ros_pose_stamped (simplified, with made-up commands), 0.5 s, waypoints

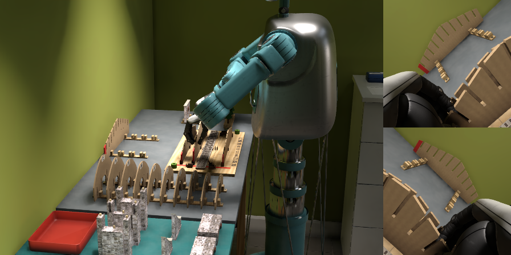R 361 -105 78, 6 1 -100, 100 5 6, 10, tips 14 34 124, 24 59 126, 6 59 125. L 353 99 71, 7 0 -100, -100 -5 -7, 11, tips 15 -34 125, 24 -60 125, 7 -60 125. Base. Camera -45 2170 817, 19 -93 -31, -98 -20 0
right_pose: {position: {x: 0.3613, y: -0.1046, z: 0.0778}, orientation: {x: 0.687, y: 0.726, z: 0.023, w: 0.020}}
right_gripper: {position: 0.0104}
right_thumb: {thumb_x: 0.0144, thumb_y: 0.0338, thumb_z: 0.1244}
right_index: {index_x: 0.0238, index_y: 0.0593, index_z: 0.1256}
right_middle: {middle_x: 0.0061, middle_y: 0.0590, middle_z: 0.1254}
left_pose: {position: {x: 0.3526, y: 0.0994, z: 0.0711}, orientation: {x: -0.724, y: 0.689, z: -0.023, w: 0.024}}
left_gripper: {position: 0.0112}
left_thumb: {thumb_x: 0.0148, thumb_y: -0.0340, thumb_z: 0.1249}
left_index: {index_x: 0.0238, index_y: -0.0600, index_z: 0.1255}
left_middle: {middle_x: 0.0066, middle_y: -0.0604, middle_z: 0.1255}
base: {forward: 0.0000, left: 0.0000, turn_left: 0.000}

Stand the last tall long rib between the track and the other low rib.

right_pose: {position: {x: 0.3613, y: -0.1045, z: 0.0914}, orientation: {x: 0.687, y: 0.726, z: 0.023, w: 0.020}}
right_gripper: {position: 0.0149}
right_thumb: {thumb_x: 0.0150, thumb_y: 0.0314, thumb_z: 0.1244}
right_index: {index_x: 0.0238, index_y: 0.0620, index_z: 0.1257}
right_middle: {middle_x: 0.0061, middle_y: 0.0615, middle_z: 0.1254}
left_pose: {position: {x: 0.3527, y: 0.0994, z: 0.0842}, orientation: {x: -0.723, y: 0.690, z: -0.023, w: 0.024}}
left_gripper: {position: 0.0158}
left_thumb: {thumb_x: 0.0148, thumb_y: -0.0313, thumb_z: 0.1249}
left_index: {index_x: 0.0238, index_y: -0.0622, index_z: 0.1256}
left_middle: {middle_x: 0.0065, middle_y: -0.0624, middle_z: 0.1255}
base: {forward: -0.0005, left: -0.0001, turn_left: 0.000}
